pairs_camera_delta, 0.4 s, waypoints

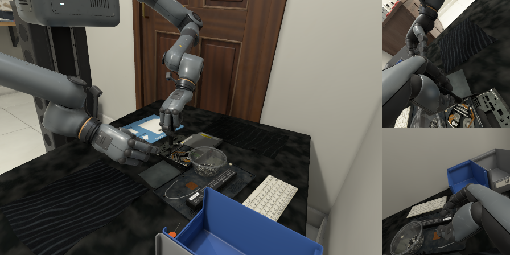R -105 56 596, 69 28 67, 55 39 -73, 8, tips 17 29 123, 25 64 125, 6 44 75, -13 40 67. L -67 8 757, -4 92 40, 46 -34 82, 8, tips 16 -34 123, 24 -58 124, 6 -59 124, -14 -43 56. Base. Camera 960, 7 -90 -44

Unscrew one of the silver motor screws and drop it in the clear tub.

R: position x=+0 y=+0 z=+0 rotation rx=+0.0 ry=-0.1 rz=+0.0 grip=+1 thumb thumb_x=+0 thumb_y=+0 thumb_z=+0 index index_x=+0 index_y=+0 index_z=+0 middle middle_x=+0 middle_y=+0 middle_z=+0 ring ring_x=+0 ring_y=+0 ring_z=+0 | L: position x=+2 y=+1 z=+1 rotation rx=+2.9 ry=-39.9 rz=-20.8 grip=-8 thumb thumb_x=+5 thumb_y=-35 thumb_z=-18 index index_x=-2 index_y=+19 index_z=-9 middle middle_x=+0 middle_y=+20 middle_z=-11 ring ring_x=+0 ring_y=+0 ring_z=+0
